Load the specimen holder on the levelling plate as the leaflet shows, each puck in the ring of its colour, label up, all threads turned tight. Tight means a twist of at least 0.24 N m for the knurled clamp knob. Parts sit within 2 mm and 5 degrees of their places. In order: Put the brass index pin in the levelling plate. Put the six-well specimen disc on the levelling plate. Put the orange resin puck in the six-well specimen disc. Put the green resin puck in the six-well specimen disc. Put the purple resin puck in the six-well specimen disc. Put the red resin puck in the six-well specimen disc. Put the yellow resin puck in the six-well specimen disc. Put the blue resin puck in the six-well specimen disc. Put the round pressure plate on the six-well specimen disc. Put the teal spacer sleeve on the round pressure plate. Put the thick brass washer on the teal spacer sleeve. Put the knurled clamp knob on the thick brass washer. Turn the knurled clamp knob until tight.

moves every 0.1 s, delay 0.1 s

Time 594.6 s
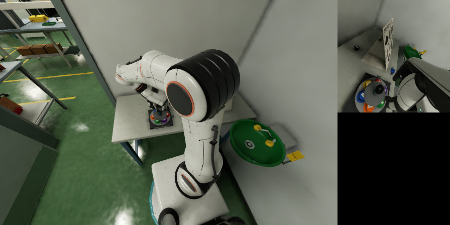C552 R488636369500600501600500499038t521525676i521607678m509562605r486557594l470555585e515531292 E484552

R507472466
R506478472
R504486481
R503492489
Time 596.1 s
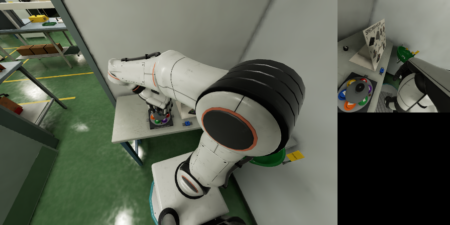C552 R491623353500600501600500499038t521525676i521607678m509562605r486557594l470555585e526528278 E484552

done
